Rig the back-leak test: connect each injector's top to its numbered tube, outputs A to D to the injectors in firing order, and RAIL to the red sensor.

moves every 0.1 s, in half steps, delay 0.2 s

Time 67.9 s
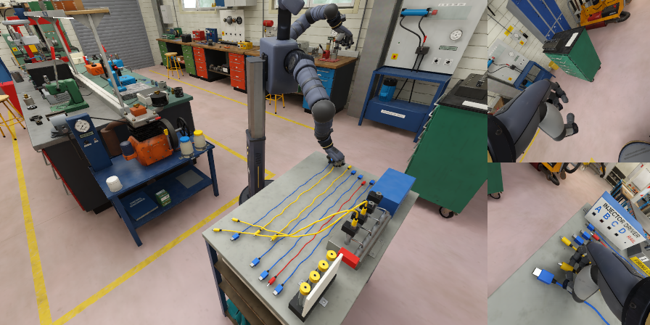C537 R627704507502600505579501439000t516539604i519559606m507544563r490541557l478541552e583600465 L646572608500600500402500481013t517473606i517433607m506457574r490460566l479461560e614532685

R486436431475490507500
R484436419474488509500
R482436415472488507500
R480436413472488507500
R480436413471488509500
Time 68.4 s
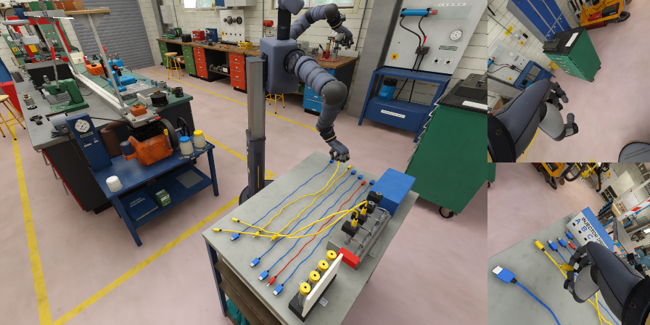C537 R624689491497599487584495446000t515539604i519560607m507545563r490542556l478542551e588580462 L646572608500600500402500481013t517473606i517433607m506457574r490460566l479461560e614532685

R480436413471486509500t508526479i508469475r500501499
R479438412471486509500
R480440411469486508500
R484442409466486508500
R486448407461482508500
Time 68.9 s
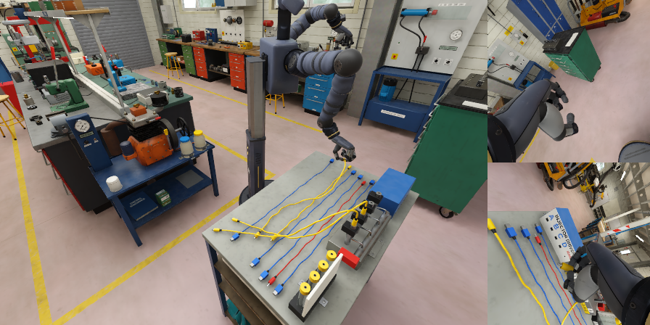C537 R618669464493590458591488461000t516539604i518560607m507545563r490543556l478542551e598551468 L646572609500600500402500481013t517473606i517433607m506457574r490460566l479461560e614532685

R487452406457480510500e519486514
R491456404452478509500e517500507
R494460401450476509500e511514499
R492464400450474509500e504524493
R492464400450474509500e499532489
